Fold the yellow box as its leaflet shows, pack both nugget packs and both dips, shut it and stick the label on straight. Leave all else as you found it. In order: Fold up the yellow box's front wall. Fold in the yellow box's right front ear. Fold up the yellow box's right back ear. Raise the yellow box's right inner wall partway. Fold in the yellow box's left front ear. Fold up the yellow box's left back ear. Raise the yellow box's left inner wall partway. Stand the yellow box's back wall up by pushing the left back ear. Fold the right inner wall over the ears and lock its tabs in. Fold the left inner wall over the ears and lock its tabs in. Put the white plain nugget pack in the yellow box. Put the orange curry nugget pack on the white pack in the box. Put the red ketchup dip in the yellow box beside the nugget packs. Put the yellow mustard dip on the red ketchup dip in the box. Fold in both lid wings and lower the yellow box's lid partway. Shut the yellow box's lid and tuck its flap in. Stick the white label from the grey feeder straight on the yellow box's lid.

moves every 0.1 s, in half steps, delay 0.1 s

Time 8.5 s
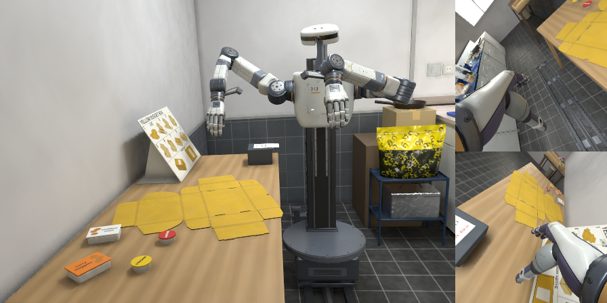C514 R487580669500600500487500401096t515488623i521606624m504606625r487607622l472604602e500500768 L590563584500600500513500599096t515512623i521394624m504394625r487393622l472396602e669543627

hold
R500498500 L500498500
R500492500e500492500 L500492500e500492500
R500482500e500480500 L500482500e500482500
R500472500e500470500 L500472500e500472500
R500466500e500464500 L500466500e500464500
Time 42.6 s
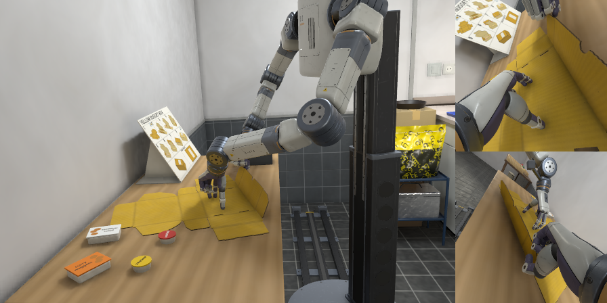C514 R506607594486595472457469415000t517526606i520535572m506544574r490541566l478539559e548525692 L484615546498600501536501407094t513508624i524399625m505398624r490459565l478461559e556543481

R435494472500474500500
R440496462502472500500
R450500445502470500500
R467500431502466500500
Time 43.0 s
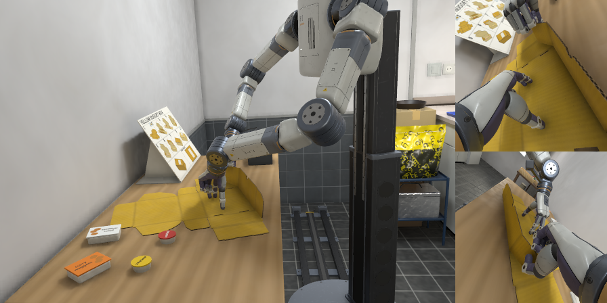C514 R494605588491595470474469409000t518526607i520535572m506544574r490541566l478539559e524516685 L484615546498600501536501407094t513508624i524399625m505398624r490459565l478461559e556543481

R494496422500466498500
R521494428500466500500
R546496437500466500500
R558502454500466500500
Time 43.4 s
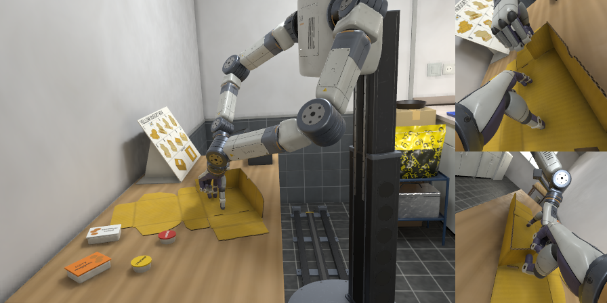C514 R492605574498595469497469405000t517526606i520535572m506544574r490541566l478539559e507512670 L484615546498600501536501407094t513508624i524399625m505398624r490459565l478461559e556543481

R567508467500468498500
R560510480500474498500
R535508490
R502498500500496500500
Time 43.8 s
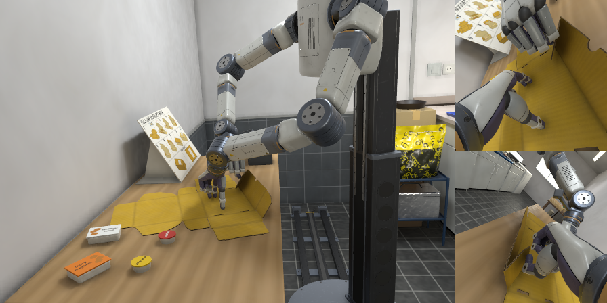C514 R506606567506595469517469407000t517526606i520535572m506544574r490541566l478539559e502511662 L484615546498600501536501407094t513508624i524399625m505398624r490459565l478461559e556543481

R467480513
R446458525
R452440539
R472440539
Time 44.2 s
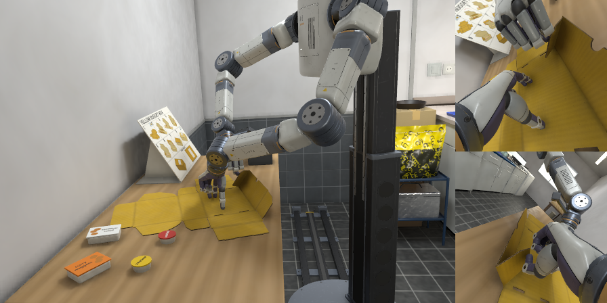C514 R501601569506595469519469407000t517526606i520535572m506544574r490541566l478539559e500506662 L484615546498600501536501407094t513508624i524399625m505398624r490459565l478461559e556543481

R488464523
hold
R498502498
hold
